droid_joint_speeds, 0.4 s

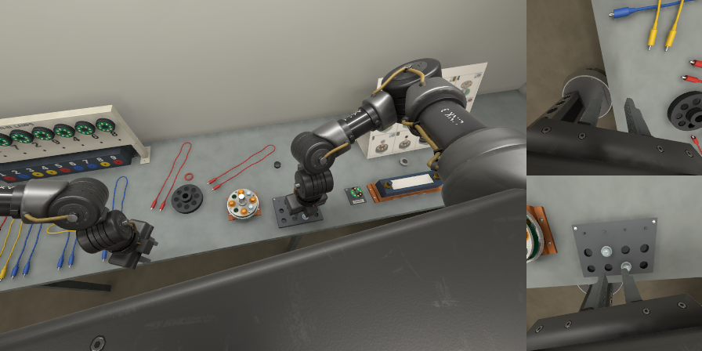R joints 73 28 -118 123 -67 -32 -2, 331 -200 866, 1 0 -100, 8 -100 0, 26. L joints 79 38 -126 125 -57 -31 54, 328 269 873, 0 0 -100, 89 -45 0, 38. Torso joints 864. Base. Head -15 60. Camera 115 -18 1543, 48 -13 -87, -26 -97 0

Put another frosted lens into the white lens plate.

[-0.07, 0.15, -0.01, 0.01, 0.06, -0.08, 0.19, 0.77, 0.00, 0.00, 0.00, 0.00, 0.00, 0.00, 0.00, 0.65, 0.000, 0.000, 0.000, 0.000, 0.00, 0.00]
